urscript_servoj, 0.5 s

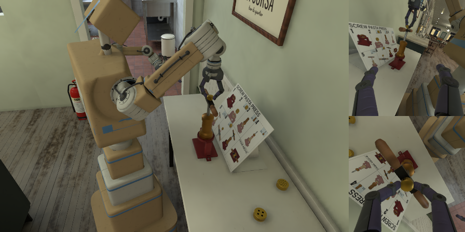R joints 134 15 -121 91 -71 40 39, 414 -183 338, 1 0 -100, -55 84 0, 23, tips 0 -20 145, 0 20 146. L joints 47 57 -51 91 -51 49 146, 386 180 256, -2 -98 -18, -94 -4 33, 126, tips 0 75 146, 0 -74 147. Torso joints 498. Base. Camera -142 -889 886, 37 71 -60, 89 -46 0
servoj([2.3398, 0.2536, -2.1091, 1.5860, -1.2411, 0.7048, 0.6731]) # right
rq_move(209) # right
set_thumb([0.000, -0.020, 0.145]) # right
set_index([0.000, 0.020, 0.146]) # right
servoj([0.8230, 0.9887, -0.8880, 1.5812, -0.8888, 0.8560, 2.5477]) # left
rq_move(0) # left
set_thumb([0.000, 0.075, 0.146]) # left
set_index([0.000, -0.074, 0.147]) # left
set_torso([0.498])
set_base([0.000, 0.000, 0.0000])

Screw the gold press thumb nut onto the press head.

servoj([2.3228, 0.2560, -2.0839, 1.5711, -1.2789, 0.6981, 1.7291]) # right
rq_move(239) # right
set_thumb([0.000, 0.002, 0.136]) # right
set_index([0.000, -0.012, 0.130]) # right
servoj([0.8229, 0.9879, -0.8891, 1.5799, -0.8890, 0.8559, 2.5468]) # left
set_base([0.000, 0.000, 0.0001])
